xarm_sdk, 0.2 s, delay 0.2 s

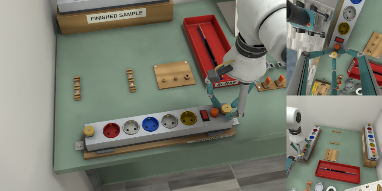R 440 -151 73, 0 0 -100, 96 -28 0, 31, tips 0 -22 200, 19 11 199, -19 11 200. Camera 125 138 645, 58 -14 -80, -27 -96 -2
arm.set_servo_cartesian([440.3, -151.3, 72.8, 179.9, 0.0, 74.0])
arm.set_gripper_position(152)
arm.move_thumb(0.0, -22.0, 199.7)
arm.move_index(19.0, 11.0, 199.3)
arm.move_middle(-19.3, 10.8, 199.7)

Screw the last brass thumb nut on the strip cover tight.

arm.set_servo_cartesian([440.1, -151.0, 70.7, 179.9, -0.1, 74.2])
arm.set_gripper_position(118)
arm.move_thumb(0.0, -17.5, 199.7)
arm.move_index(14.5, 8.5, 199.3)
arm.move_middle(-14.9, 8.2, 199.7)
